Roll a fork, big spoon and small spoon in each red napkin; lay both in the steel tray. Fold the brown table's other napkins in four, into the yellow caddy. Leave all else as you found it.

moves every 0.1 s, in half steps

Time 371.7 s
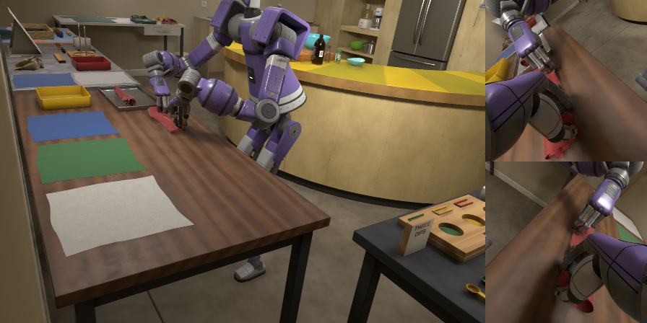C523 R424622656501600500545500411032t515523624i524570625m506571625r490540566e436591742 L449622615501600500552500415031t515476624i524430626m506430625r490460566e527598593

Rm500499501
hold
Lm501500500
Lt500502501
R499502502 L500500500500500500500
R499488502 L500486500500498500500
R499474502502504501500 L501472498500496500500
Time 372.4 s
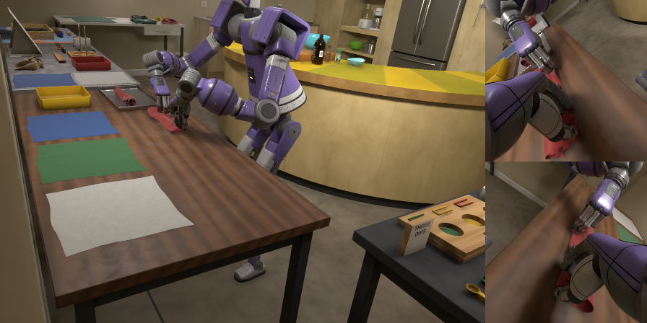C523 R424621656501600500545500411032t515523624i524570625m506570626r490540566e436591742 L449621614501600500553500415033t515477625i524430626m507430625r490460566e527598593

R498464499499510502500 L499464497499490502500m499500500
R498464499499516502500 L499464497499482502500t500499499
R496470500500524500500 L499470497502474501500
R493478501500530500500 L499478497502470501500
R491482500500532500500 L498482495500466500500
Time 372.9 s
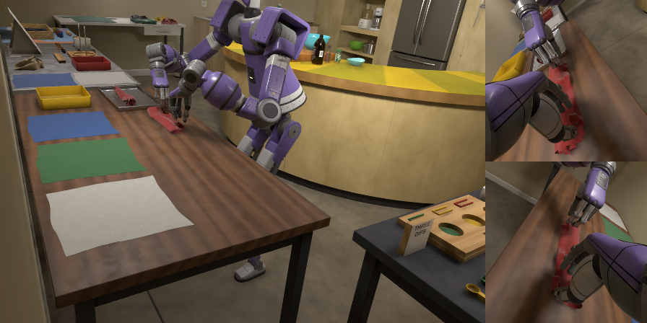C523 R423613656500600500529500404032t515523624i524570625m506570626r490540566e435590743 L449613614500600501567501426032t515477624i524430626m506430625r490460566e528597592

R491484500500532500500 L499484493500464500500
R488486501500532500500 L498486492500464500500
R488488501500534500500 L498488492500466500500
R487490500500532500500 L498490492500468500500
R487492500500532500500 L498492492500466500500
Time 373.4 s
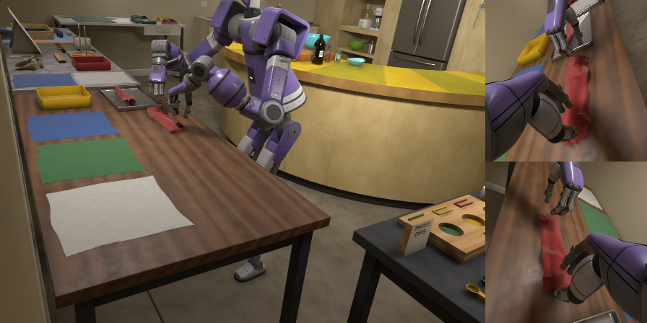C523 R420610656500600500501500400032t515523624i524570625m506570626r490540566e437590745 L448610612500600500586500449032t515477624i524430626m506430625r490460566e531599593

R489494499500532500500 L498494492500466500500
R489496499500534500500 L498496492500466500500e499512518
R489498499500532500500 L497496494500466500500
R489498499500532500500 L497498496500466500500
R489498499499534502500 L498500495498466499500
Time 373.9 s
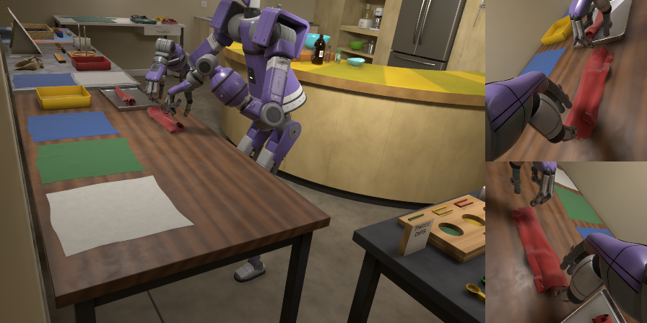C523 R416608656501600500468500405032t515523624i524570625m506570626r490540566e438592744 L447608610500600501598501482032t515477624i524430626m506430625r490460566e531602597

R490500497499534502500 L497502494498466499500
R490502497500532500500 L495502493500466500500
R490502497502532501500 L495502493500466500500
R490502497502532501500 L494500494500466500500
R492502498500532500500 L496500495500466500500
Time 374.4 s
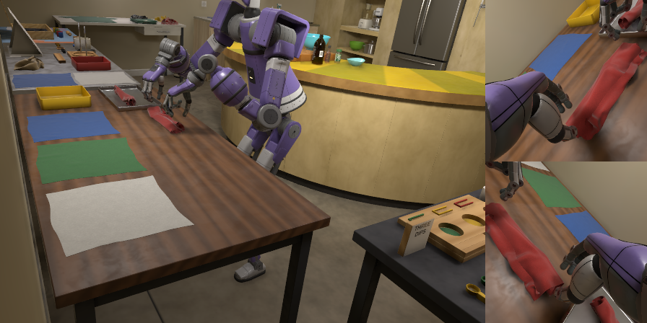C523 R414609655500600500440500420032t515523624i524570625m506570626r490540566e441596740 L446608608500600500599500515032t515477624i524430626m506430625r490460566e529604602

R492502498500532500500 L496502495500466500500
R490502497500534500500 L495504493500464500500
R491502495500534500500 L495504493500466500500
R491504495502532501500 L494504494498468499500
R495504497502524501500 L496504495498474499500
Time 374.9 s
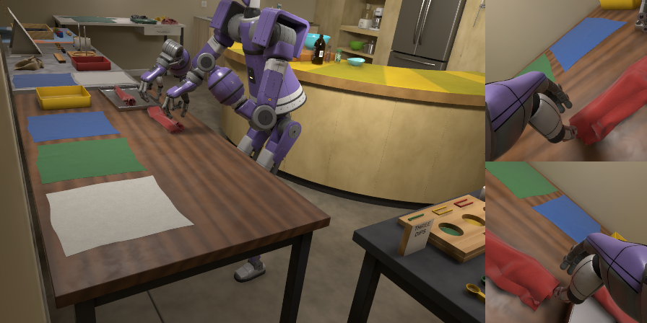C523 R411609654500600500419500442032t515523624i524570625m506570626r490540566e443599733 L445609606500600500589500545032t515477624i524430626m506430625r490460566e525607607

R496502498500516500500 L496502498500482500500
R498502499
L498500499
hold
hold
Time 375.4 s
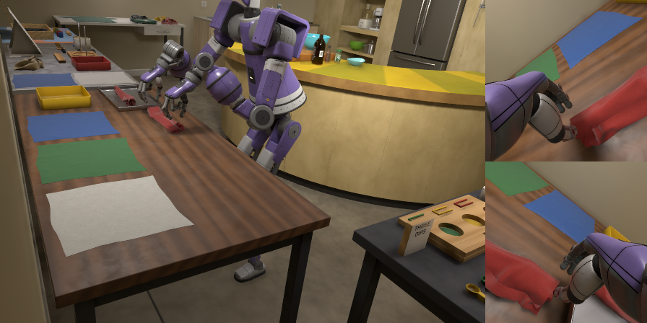C523 R411610654500600500415500448032t515523624i524570625m506570626r490540566e443599731 L444610606500600500585500552032t515477624i524430626m506430625r490460566e524607609

R501504498t500497500i500502500m500503500 L498504499t500503500i500497500m500497500
R504508497t500492500i500508500m500509500 L496508498t500509500i500491500m500491500
R504512497t500488500i500511500m500512500 L496512498t500509500i500491500m500491500
R504514497t500491500 L496514498
R504514497 L496516498
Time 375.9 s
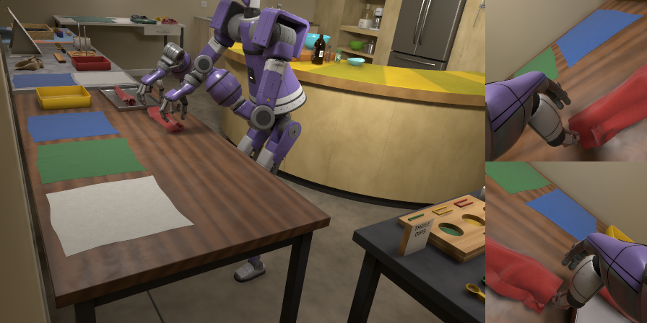C523 R412612653500600500415500448054t515512624i524581626m506582626r490540566e444600731 L443612605500600500585500552050t515486624i524421626m506420625r490460566e525607609

R504516497 L496516498i500499500m500499500
R501516498 L498516499
R501516498 L498516499
R500516500 L498516499
R500516500 L498516499
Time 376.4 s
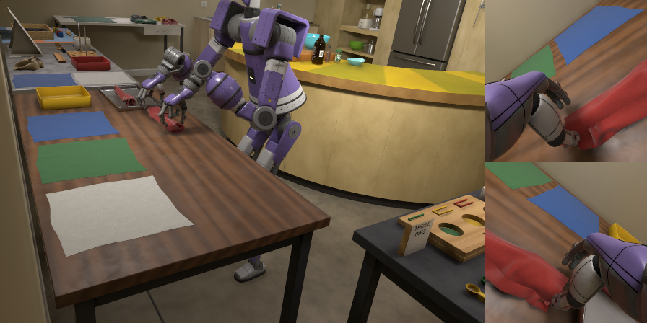C523 R412617653500600500415500448055t515512624i524582625m506582626r490540566e446601732 L443617605500600500585500552051t515486624i524420626m506420625r490460566e527608610

R500516500 L500516500
R500516500 L500516500
R500516500 L500516500
R500516500 L500516500
R500512500 L500512500
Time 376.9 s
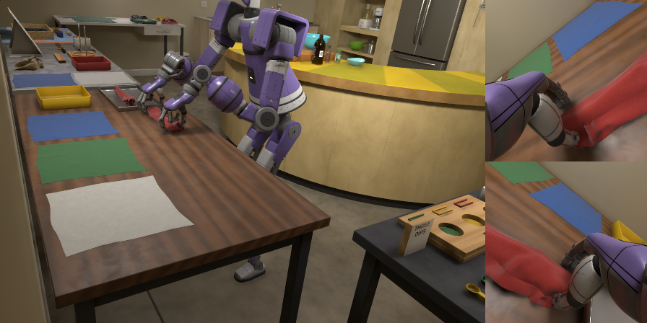C523 R412621653500600500415500448055t515512624i524582625m506582626r490540566e448602734 L443621605500600500585500552051t515486624i524420626m506420625r490460566e529609611

R500508500 L500508500
hold
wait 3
R500502500 L500502500
R500504500 L500506500
R500506500 L500506500
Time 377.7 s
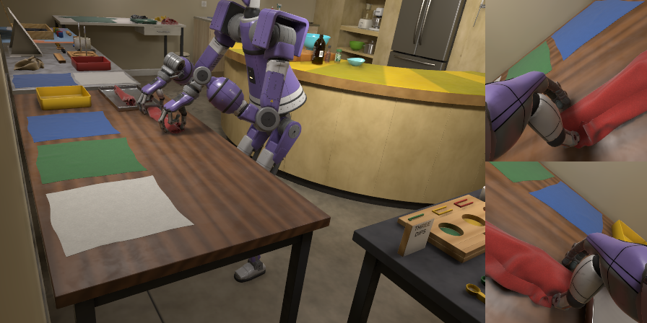C523 R412622653500600500415500448055t515512624i524582625m506582626r490540566e448602734 L443622605500600500585500552051t515486624i524420626m506420625r490460566e530609611

R500506500 L500506500
R500506500 L500506500
L500506500
Rm500501500
hold
Lt501501501
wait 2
Rt500505500i500495500m500495500 Lt501495500i500505500m500505500
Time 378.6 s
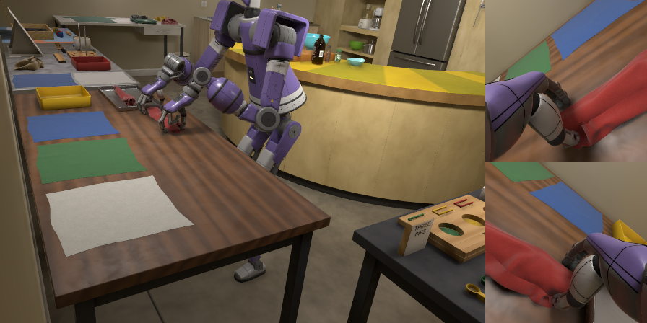C523 R412622653500600500415500448055t515512624i524582625m506582625r490540566e449603734 L443622605500600501585500552052t515486625i524420626m506420625r490460566e530609611

L502506501
Rt500505500i500495500 L502504501i500505500m500505500
Rt500505500i500495500m500495500 Lt500495500i500506500m500505500
R500504500i500495500m500495500 L498504499t500495500i500506500m500505500
Rt500504500i500494500m500495500 L498502499i500506500m500505500
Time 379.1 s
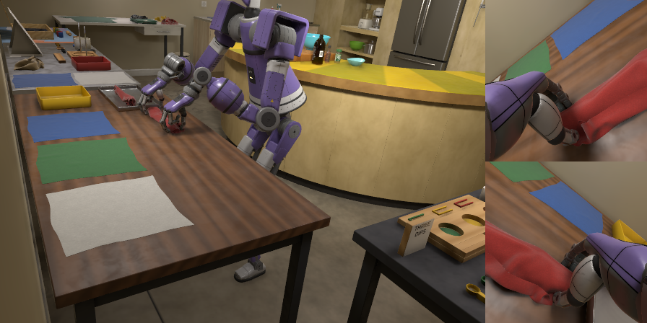C523 R412622653500600500415500448045t515516624i524577626m506575625r490540566e449603734 L443622605500600501585500552040t514483625i524429626m506428625r490460566e530609611

R500502500t500504500i500494500m500495500 Lt501494500i500506500m500505500
Rt500505500i500494500m500495500 Li500506500m500505500
R502504501t500505500i500494500m500495500 L500504500t501494500i500506500m500505500
Rt500505500i500494500m500495500 Lt500494500i500506500m500505500
Rt500505500i500493500m500495500 Lt500494500i500506500m500505500
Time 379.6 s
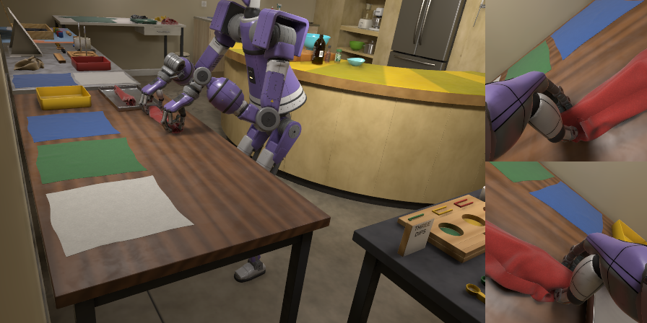C523 R412622653500600500415500448032t515521625i524569626m506567625r490540566e449603734 L443622605500600501585500552026t515477625i524438626m506436625r490460566e530609611

Rt500505500i499493500m500495500 Lt500493500i500507500m500505500
Rt500506499i499493499m500495500 Lt501493500i500507500m500505500
Rt500506500i499492499m500495500 Lt501492499i500507499m500505500
Rt500505500i500493499m500495500 Lt501492499i500508499m500505500
Rt500504500i500495500m500495500 L498502499t500493500i500507499m500505500
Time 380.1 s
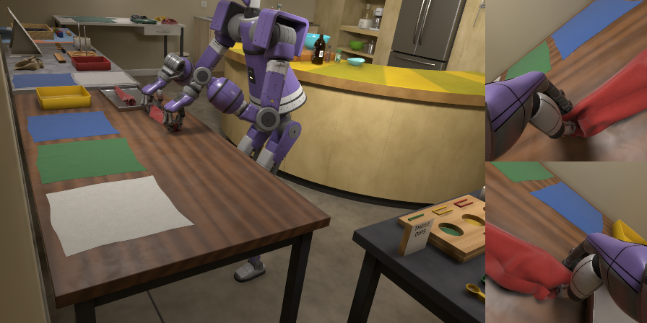C523 R412622653500600500415500448016t515528625i523559625m506559625r490540566e449603734 L443622605500600501585500552009t515469625i524447626m506443626r490460566e530609611

Rt500505500i500495500m500495500 Lt500494500i499506499m500505500
Rt500506500i500495500m500495500 L500504500t500494500m500506500
R497502501t500507500i500494500m500495500 Lt500492499i499503499m500506499
Rt500508499i500495500m500495500 Lt500496499i499502499
R498504499t500508499i500494499m500495500 Lt501490497i498505498m500505497r500500499
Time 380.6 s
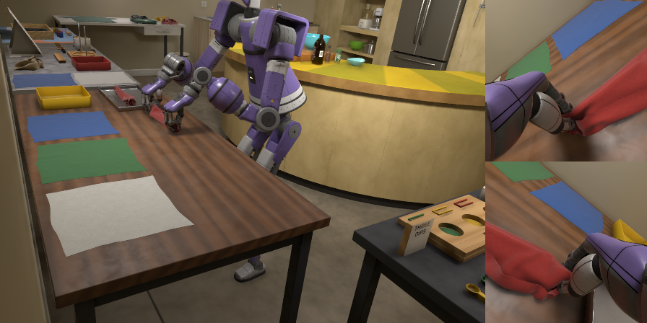C523 R412622653500600500415500448003t515534625i524552626m506551625r490540566e449602734 L443622605500600500585500552001t515466626i524451625m506448627r490460566e530609611

Rt500507500i500494499m500495500 Lt502484495i498507497m499507496r500500497
Rt500507500 Lt502480494i497509497m499509496
Rt500508499 Lm499508496r500500497
Rt500511497i498496499m500495498 Lr500500497
R500504500t501516495i498494498m499493496r500500497
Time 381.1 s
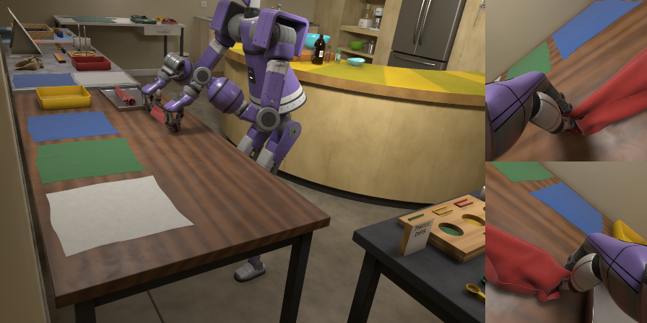C523 R412622653500600500415500448000t515536626i524548625m507549627r490540566e448602734 L443622605500600500585500552000t514464625i524451625m506449626r490460562e530609611

Rt502521493i497492497m499490495 Lr500500497
Rr500500497 L499504497
Rm498491495r500500497 Lr500499497
hold
Rr500500497 Lr500499498
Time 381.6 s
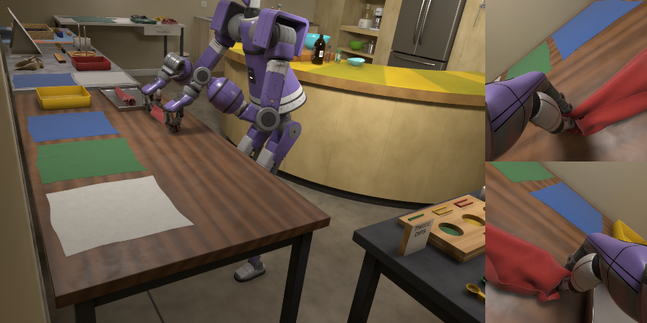C523 R412622653500600500415500448000t515536626i524548625m507549627r490540561e448602734 L443622605500600501585500552000t514464625i524451625m506449626r490459558e530609611

Rr500501497 Lr500499498
hold
Rr500501498 Lr499499499
Rr500501498
hold
Rr500501499
Rr500501499
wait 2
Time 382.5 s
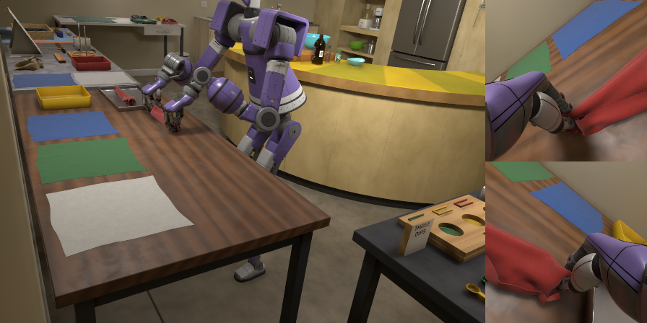C523 R412622653500600500415500448000t515536626i524548625m507549626r490543556e449602734 L443622605500600500585500552000t514464625i524451625m506449626r489457555e530609611

hold
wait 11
L500502500498500499500
R502502501502502501500 L498498499
R502498501 L498494499
R501492498 L498492499
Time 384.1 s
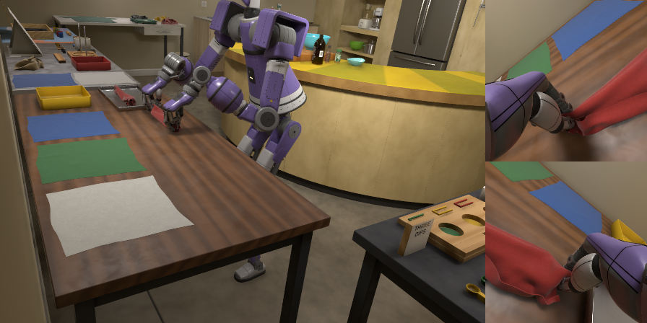C523 R412622653500600501414500448000t515536626i524548625m507549626r490543556e449603734 L443621605500600500585500552000t514463625i524451625m506449626r489457555e530609611

R501488498 L500486500
R500484500 L500484500
R500482500t502520493 L500482500
R498478499 L500480500
R500478500 L500480500
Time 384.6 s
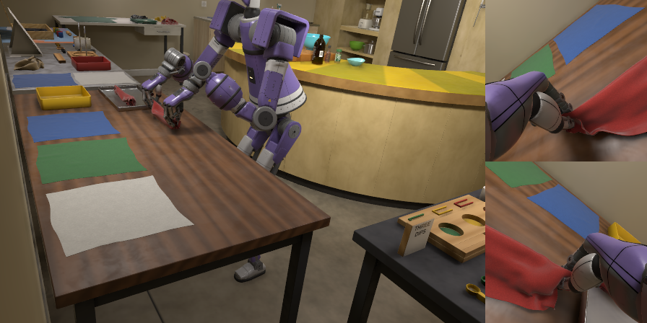C523 R412617653500600501414500448000t515537626i524548625m507549626r490543556e447602732 L443617605500600500585500552000t514463625i524451625m506449626r489457555e527608610

R500478500 L500478500
R500476500 L502476501
R500474500 L500474500
R500476500 L500476500
R500476500 L500476500
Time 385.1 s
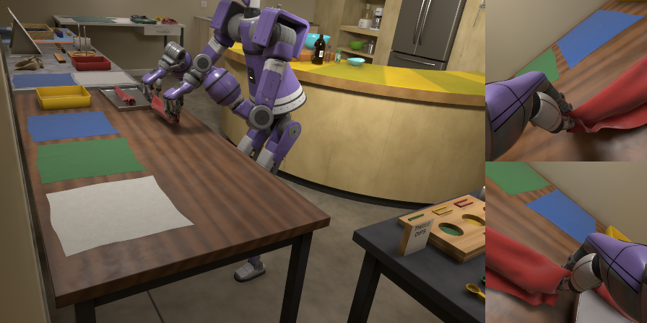C523 R412610653500600500414500448000t515537626i524548625m507549626r490543556e445601730 L443610605500600500585500552000t514463625i524451625m506449626r489457555e523607609

R500478500 L500476500
R500480500 L500480500
R500486500 L500486500
R500490500 L500490500
R500494500
